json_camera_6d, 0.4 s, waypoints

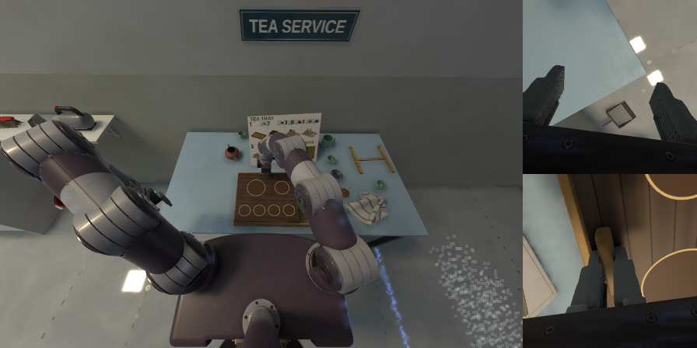R 25 -1 977, 1 56 83, 0 83 -56, 14. L -440 159 740, 0 55 84, -70 60 -39, 94. Base. Head 0 57. Camera 906, 0 -54 -84
{"right": {"position": [0.025, -0.001, 0.977], "rotation": [1.000, -0.010, -0.011, 0.002, 0.831, -0.557], "gripper": 0.014}, "left": {"position": [-0.440, 0.159, 0.740], "rotation": [0.713, 0.585, -0.386, -0.701, 0.599, -0.387], "gripper": 0.094}, "base": [0.000, 0.000, 0.000], "head": [0.001, 0.996]}

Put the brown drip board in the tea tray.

{"right": {"position": [0.038, 0.002, 0.992], "rotation": [0.999, -0.025, -0.047, -0.008, 0.803, -0.596], "gripper": 0.000}, "left": {"position": [-0.440, 0.159, 0.740], "rotation": [0.713, 0.585, -0.386, -0.701, 0.598, -0.388], "gripper": 0.094}, "base": [0.000, 0.000, 0.000], "head": [0.001, 0.996]}
